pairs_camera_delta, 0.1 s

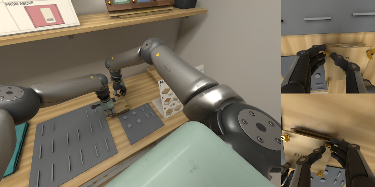R -164 7 837, 0 66 75, 67 -56 49, 13, tips 0 -16 145, 23 15 146, 0 15 146, -23 14 146. L -213 130 730, 0 66 75, -37 -70 61, 13, tips 0 17 145, 23 -14 147, 0 -14 147, -23 -14 146. Base. Head -34 49. Camera 707, 0 -66 -75

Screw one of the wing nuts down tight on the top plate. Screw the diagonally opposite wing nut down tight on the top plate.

R: position x=+0 y=+1 z=+1 rotation rx=-0.2 ry=+16.0 rz=+18.4 grip=+1 thumb thumb_x=+0 thumb_y=+0 thumb_z=+0 index index_x=+0 index_y=+0 index_z=+0 middle middle_x=+0 middle_y=+0 middle_z=+0 ring ring_x=+0 ring_y=+1 ring_z=+0 | L: position x=+0 y=+0 z=+1 rotation rx=+0.0 ry=+0.0 rz=+0.1 grip=-4 thumb thumb_x=+0 thumb_y=+0 thumb_z=+0 index index_x=+0 index_y=+0 index_z=+0 middle middle_x=+0 middle_y=+3 middle_z=-1 ring ring_x=+0 ring_y=+0 ring_z=+0 | base forward=+0 left=+0 turn_left=+0.0 | head pan=+0.1 tilt=+0.0
